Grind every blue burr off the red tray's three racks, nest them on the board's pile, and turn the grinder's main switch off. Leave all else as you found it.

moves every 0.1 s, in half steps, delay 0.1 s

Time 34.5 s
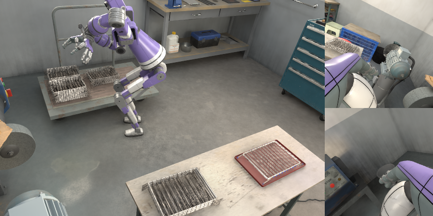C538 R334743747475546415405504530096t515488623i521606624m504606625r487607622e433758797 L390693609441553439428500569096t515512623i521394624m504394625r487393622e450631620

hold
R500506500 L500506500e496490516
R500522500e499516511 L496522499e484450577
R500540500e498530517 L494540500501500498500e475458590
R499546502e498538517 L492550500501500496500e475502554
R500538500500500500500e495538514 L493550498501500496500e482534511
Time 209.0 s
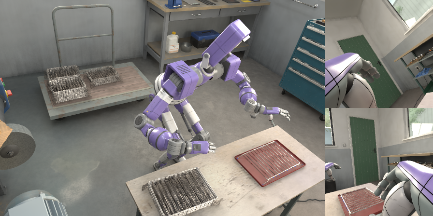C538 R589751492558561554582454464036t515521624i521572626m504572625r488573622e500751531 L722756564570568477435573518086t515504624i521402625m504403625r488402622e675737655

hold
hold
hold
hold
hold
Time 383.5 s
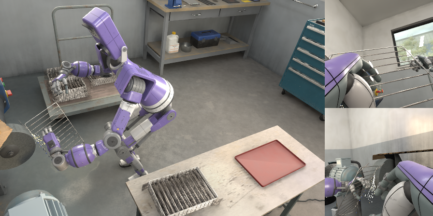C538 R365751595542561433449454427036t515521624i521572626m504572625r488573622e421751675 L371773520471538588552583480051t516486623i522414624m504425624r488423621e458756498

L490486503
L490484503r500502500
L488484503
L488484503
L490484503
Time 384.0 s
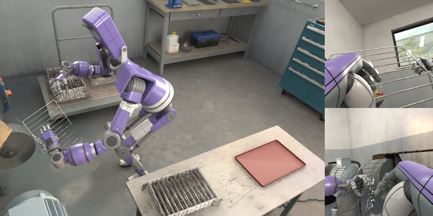C538 R365751595542561433449454427036t515521624i521572626m504572625r488573622e421751675 L368769521471538588552583481051t516486623i522414624m504425624r488423621e457755498

L490484503i498528497r500504500
L490484503
L488484503
L488484503r500501500
L488484503
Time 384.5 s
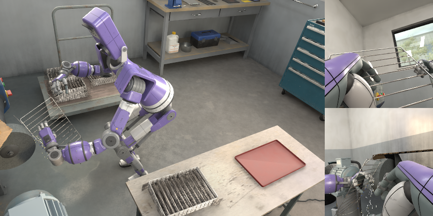C538 R365751595542561433449454427036t515521624i521572626m504572625r488573622e421751675 L366766522471538588552583481051t517486623i520414624m504425624r488424621e456754498

L490484503
L490484503t501465493r500503500
L490484503
L488484503
L488484503
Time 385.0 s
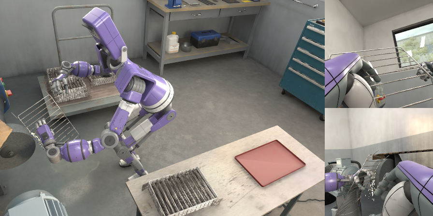C538 R365751595542561433449454427036t515521624i521572626m504572625r488573622e421751675 L363761523471538588552583481052t516486623i520414624m504425624r488424621e455754497

L490484503
L490484503t501465492i500529497r500501500
L490484503
L490484503
L490484503t501465492r500504500
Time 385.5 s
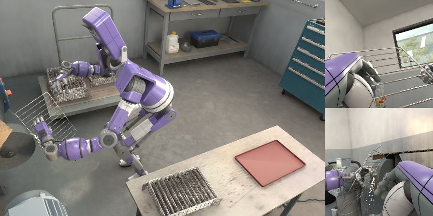C538 R365751595542561433449454427036t515521624i521572626m504572625r488573622e421751675 L361758524471538588552583481051t516486623i520414624m504425624r488424621e453753497

L488484503
L488484503
L490484503t501465492r500501500
L490484503r500499500
L490484503
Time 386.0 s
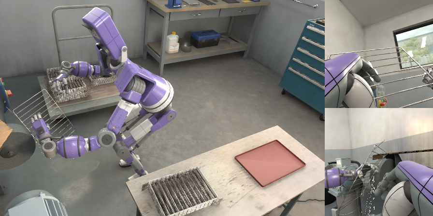C538 R365751595542561433449454427036t515521624i521572626m504572625r488573622e421751675 L358754525471538588552583481052t516486623i520414624m504425624r488424621e451751497

L488484503r500505499
L490484503
L490484503
L490484503t501465492r500500501
L490484503
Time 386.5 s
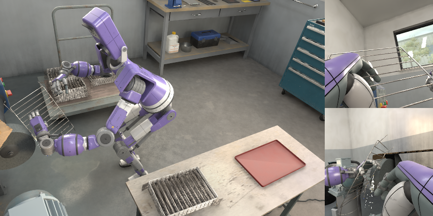C538 R365751595542561433449454427036t515521624i521572626m504572625r488573622e421751675 L355750525471538588552583481052t516486623i520414624m504425624r488425620e449750497

L490484503
L490484503r500504499
L488484503
L488484503
L490486503i501529496r500501500
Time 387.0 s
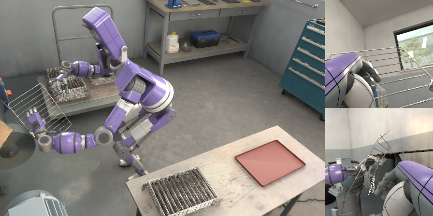C538 R365751595542561433449454427036t515521624i521572626m504572625r488573622e421751675 L353746526471538588552583481052t516486623i520414624m504425624r488424620e447749496

L491484505
L490484503
L490484503t500465492i499526497r500502500
L490486503
L488484503
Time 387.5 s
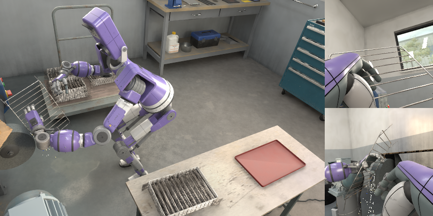C538 R365751595542561433449454427036t515521624i521572626m504572625r488573622e421751675 L350742527471538588553583481051t516486623i522414624m504425624r488424620e445747496

L488484503i499528497r500503500
L491484505
L491484505
L490484503m500503499r499501500
L490484501
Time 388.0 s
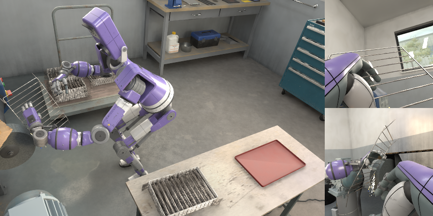C538 R365751595542561433449454427036t515521624i521572626m504572625r488573622e421751675 L348738529471538588553583481051t515486623i521414624m504425624r488424620e443745496

L490484503
L490484503
L490484503
L490484503i500528497m500502500r500503500
L491484505
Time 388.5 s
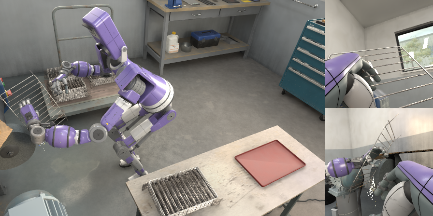C538 R365751595542561433449454427036t515521624i521572626m504572625r488573622e421751675 L345734529471538588553583481051t515486623i520414624m504425624r487424620e440743496

L491484505
L490486503r500500501
hold
L498496501
Lr501503499
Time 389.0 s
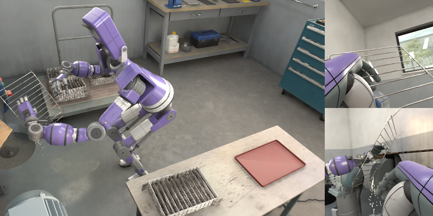C538 R365751595542561433449454427036t515521624i521572626m504572625r488573622e421751675 L343730530471538588553583481051t516486623i521414624m504425624r487423621e438741496

hold
hold
hold
hold
hold
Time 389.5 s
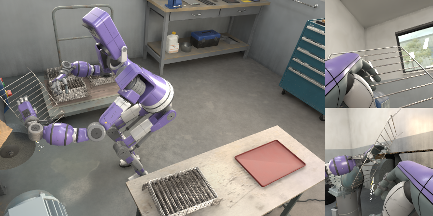C538 R365751595542561433449454427036t515521624i521572626m504572625r488573622e421751675 L343730530471538588553583481051t516486623i521414624m504425624r488424620e438741496

hold
hold
hold
hold
L505492505
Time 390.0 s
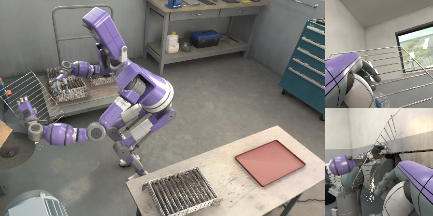C538 R365751595542561433449454427036t515521624i521572626m504572625r488573622e421751675 L343730530471538588553583482051t516486623i521414624m504425624r488424620e438742496

L509480512499504504500
L509460518497506505500
L501442520495506505500r500504500
L492436517493506504500
L484442509493506504500
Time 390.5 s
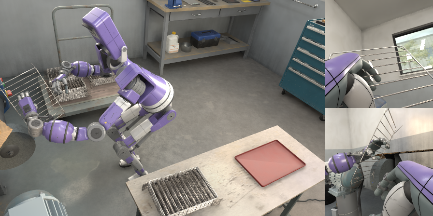C538 R365751595542561433449454427036t515521624i521572626m504572625r488573622e421751675 L344723533472539588550584479051t513486623i521414624m504425624r488423620e438740495

L481462499495504504500
L482482495497504503500t504465492
L491498496497502503500r499501500
L498500501497502503500t501465492r499499501
hold
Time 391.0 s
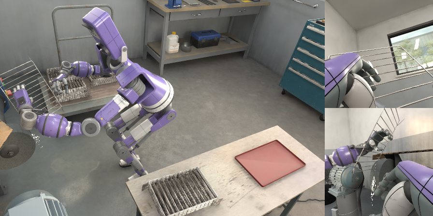C538 R365751595542561433449454427036t515521624i521572626m504572625r488573622e421751675 L341715534474541587547584474051t517486623i521414624m504425624r488425620e432733495

Lt499465492i500527498
Lr501502500
L502498501i500529497
L512494507
L523492515
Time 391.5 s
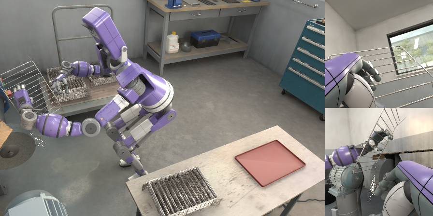C538 R365751595542561433449454427036t515521624i521572626m504572625r488573622e421751675 L341715534474542587547584473051t517485623i521413625m504425624r487423621e432733495

L535494522t499466492i499530496r500504499
L545500527
L561512519497504497500
L575524502495506491500t504465492i499528497
L582538475494508485500e568520467
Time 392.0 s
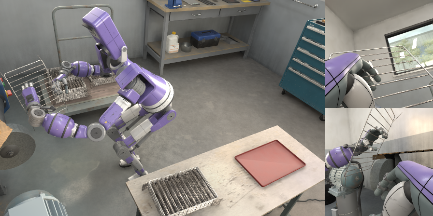C538 R365751595542561433449454427036t515521624i521572626m504572625r488573622e421751675 L351715539475543587547584472051t513486623i521414624m504425624r488423620e441739491

L579550454493510481500
L573554443492512479500
L574554438492514479500
L574554438490514480500
L572554439490512480500
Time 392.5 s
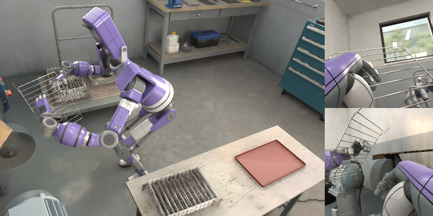C538 R365751595542561433449454427036t515521624i521572626m504572625r488573622e421751675 L371727528490551585556574462051t514486623i521414624m504425624r488423620e458741482

L566550445491510482500
L561546450491510484500t505465492r500504500
L550536462494510487500
L534524472495506491500
L517512485496504495500r500502500
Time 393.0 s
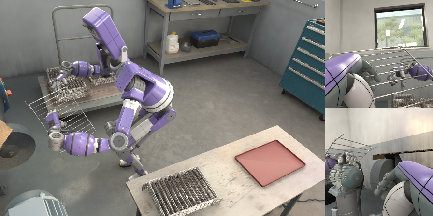C538 R365751595542561433449454427036t515521624i521572626m504572625r488573622e421751675 L388739516504558582562562453051t515486623i521414624m504425624r488424620e470738476

hold
L500500500499500498500
hold
hold
hold
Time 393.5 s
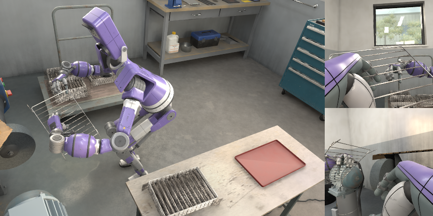C538 R365751595542561433449454427036t515521624i521572626m504572625r488573622e421751675 L391742513508559581563559450051t515486623i521414624m504425624r488424620e471737475

hold
hold
hold
hold
hold
